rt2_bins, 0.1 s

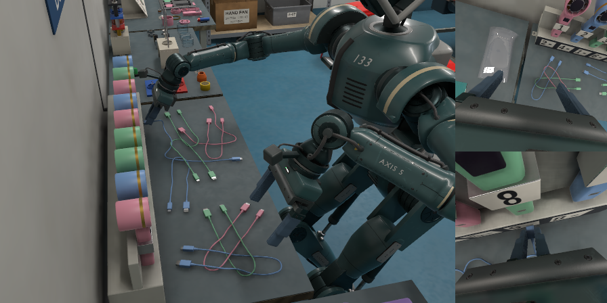R 612 -359 46, 51 0 -86, 0 -100 0, 16. L 431 348 220, 52 -1 -85, 0 -100 1, 110. Base. Camera 627 926 791, -17 -80 -57, -98 22 -1

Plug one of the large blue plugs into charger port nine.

0 128 128 128 128 128 128 255 128 128 128 128 128 128 0 128 128 128
